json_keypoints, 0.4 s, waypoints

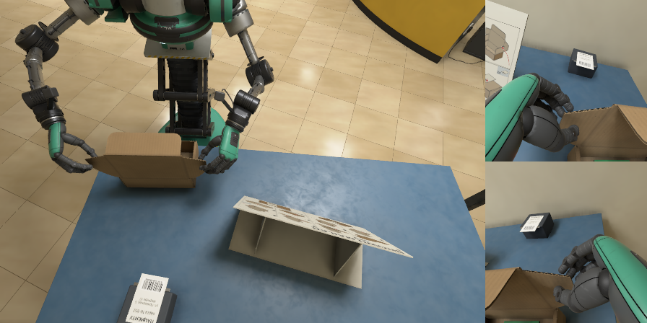R 651 -162 966, 18 74 -64, 97 -24 -1, 19, tips 15 29 124, 21 63 125, 4 63 126, -13 63 122, -28 65 109. L 644 168 966, 21 -74 -64, -96 -27 0, 20, tips 15 -28 124, 21 -64 125, 4 -63 125, -13 -63 122, -28 -65 110. Base. Camera 1045 259 1631, -52 4 -85, 0 100 4
{"right": {"points": [629.4, -251.6, 1043.1, 631.8, -157.7, 965.9, 669.6, -167.0, 965.5], "thumb": [14.9, 29.3, 124.1], "index": [20.8, 63.2, 125.4], "middle": [4.2, 63.1, 125.6], "ring": [-12.5, 63.1, 121.7], "little": [-27.9, 65.2, 109.1]}, "left": {"points": [619.5, 257.1, 1042.5, 625.0, 162.9, 965.7, 663.8, 173.8, 965.7], "thumb": [15.4, -28.3, 123.9], "index": [21.0, -64.2, 125.2], "middle": [4.2, -63.2, 125.2], "ring": [-12.7, -62.5, 121.9], "little": [-27.7, -65.1, 109.6]}, "base": [0.0, 0.0, 0.000]}

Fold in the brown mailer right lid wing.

{"right": {"points": [629.4, -251.7, 1043.1, 638.5, -159.4, 965.8, 663.0, -165.5, 965.6], "thumb": [15.0, 35.0, 124.1], "index": [20.8, 54.8, 125.4], "middle": [4.2, 53.5, 125.6], "ring": [-12.5, 54.8, 121.7], "little": [-27.0, 56.8, 109.1]}, "left": {"points": [619.5, 257.2, 1042.6, 630.4, 164.5, 965.7, 658.5, 172.4, 965.8], "thumb": [15.5, -32.7, 123.9], "index": [21.0, -57.5, 125.2], "middle": [4.2, -54.8, 125.2], "ring": [-12.7, -52.7, 121.9], "little": [-27.8, -55.0, 109.6]}}
